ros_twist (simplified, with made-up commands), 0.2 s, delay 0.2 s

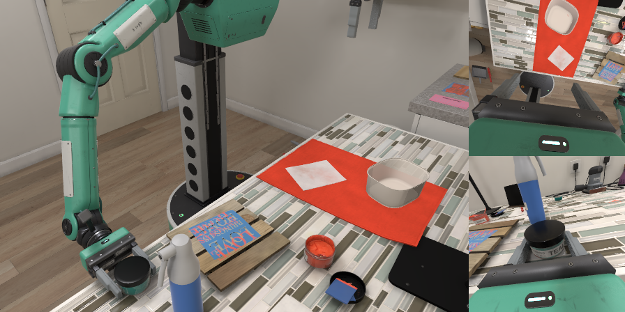R 481 -770 795, 99 -1 -13, -1 -100 0, 73. L 574 -68 1199, 0 0 -100, 0 -100 0, 110. Camera 980 -1004 1416, -57 63 -53, 74 67 0

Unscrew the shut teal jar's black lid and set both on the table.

right_twist: {linear: {x: 0.000, y: 0.000, z: 0.000}, angular: {x: 0.00, y: 0.00, z: 0.00}}
right_gripper: {position: 0.073}
left_twist: {linear: {x: 0.000, y: 0.000, z: 0.000}, angular: {x: 0.00, y: 0.00, z: 0.00}}
left_gripper: {position: 0.110}
